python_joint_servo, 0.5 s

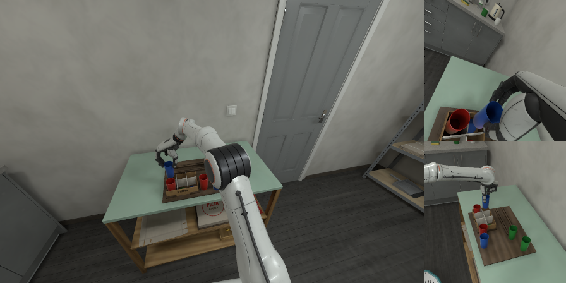R joints -17 38 68 18 65 -87, 712 325 190, 0 0 -100, 34 94 0, 46, tips 22 32 177, 34 99 178, 9 100 178, -14 61 79, -31 60 72. Torso joints 502. Camera 31 146 770, 84 -11 -54, -13 -99 0
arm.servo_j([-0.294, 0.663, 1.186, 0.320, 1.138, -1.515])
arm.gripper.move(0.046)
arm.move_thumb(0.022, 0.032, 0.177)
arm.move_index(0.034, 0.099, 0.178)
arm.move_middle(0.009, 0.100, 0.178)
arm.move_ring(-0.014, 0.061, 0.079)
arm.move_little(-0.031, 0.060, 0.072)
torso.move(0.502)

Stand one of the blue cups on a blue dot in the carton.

arm.servo_j([-0.295, 0.675, 1.192, 0.321, 1.122, -1.517])
arm.gripper.move(0.031)
arm.move_thumb(0.023, 0.041, 0.176)
arm.move_index(0.033, 0.095, 0.177)
arm.move_middle(0.009, 0.096, 0.177)
arm.move_ring(-0.015, 0.060, 0.080)
